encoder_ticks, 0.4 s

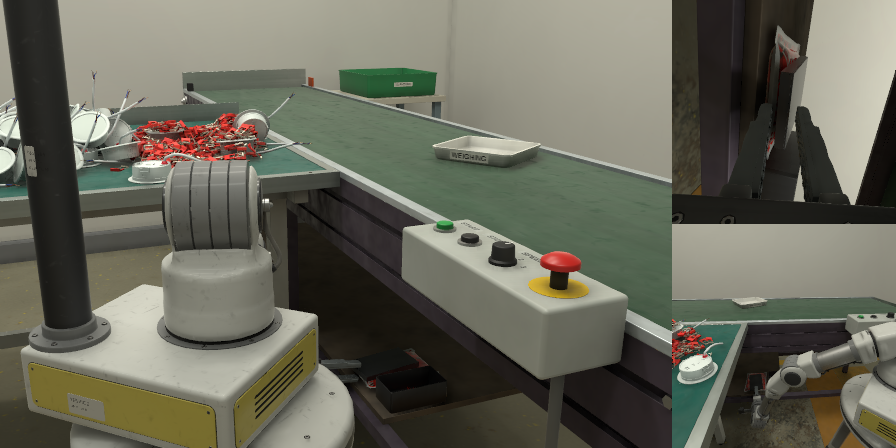R joints -27 113 -1 46 70 -69 70, 630 69 28, 78 -59 -21, 17 -13 98, 22. Torso joints 22. Camera -644 -438 769, 88 38 -29, 39 -92 0
1738,3337,2039,2570,2848,1261,2848,22,22

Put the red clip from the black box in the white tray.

1733,3332,2041,2583,2849,1255,2855,22,22
